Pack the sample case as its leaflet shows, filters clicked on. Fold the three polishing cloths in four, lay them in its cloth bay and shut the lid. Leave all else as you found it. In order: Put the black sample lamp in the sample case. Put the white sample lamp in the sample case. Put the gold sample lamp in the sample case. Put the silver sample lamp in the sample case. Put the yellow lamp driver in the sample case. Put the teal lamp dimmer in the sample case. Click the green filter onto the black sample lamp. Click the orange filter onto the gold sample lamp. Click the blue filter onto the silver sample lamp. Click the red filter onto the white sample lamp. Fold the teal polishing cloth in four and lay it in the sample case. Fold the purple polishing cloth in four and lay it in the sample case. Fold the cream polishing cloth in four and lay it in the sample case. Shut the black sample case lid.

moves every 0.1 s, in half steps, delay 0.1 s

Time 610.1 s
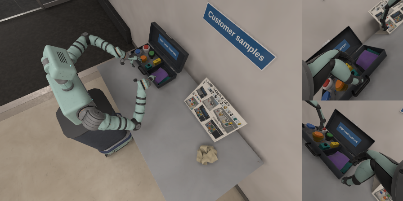C564 R497751418497596528566481572049t512508605i518570606m503570605e468755329 L468751459525596488409519465049t513492605i518430605m503430605e370708491

hold
B500496499
B499487497
B497477495
B496467492
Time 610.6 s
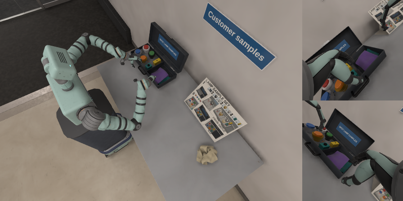C564 R498751415498596527567481572050t512508605i518570606m503570605e470755323 L470751457525596487408519465049t513492605i518430605m503430605e374708487

B495459490
B494452488
B492445487
B492440486
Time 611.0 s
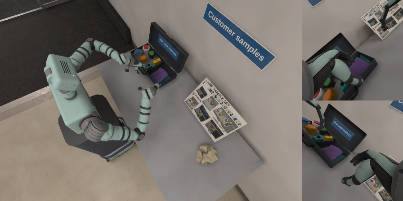C564 R509751392498596528569481570050t512508605i518570606m503570605e478755301 L483751435524596487407519468049t513492605i518430605m503430605e388708468

B492436485
B491434484
B491433483
B491433483
